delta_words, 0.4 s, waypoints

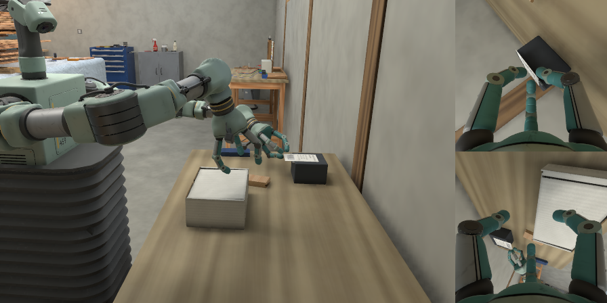R 40 330 930, 32 93 19, -84 18 51, 80, tips 0 -48 147, 42 24 147, -41 24 146. L 199 418 1268, 60 38 -70, -25 92 29, 18, tips 0 18 147, 15 -9 147, -15 -8 147. Base. Camera 503, 0 31 95, 100 -1 0

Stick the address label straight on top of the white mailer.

R right 0 open 1t500500500i500500501m499500500 L right 12 down 8 near 14 tipaway 0 close 17t500492500i492505499m509505500 B500500500
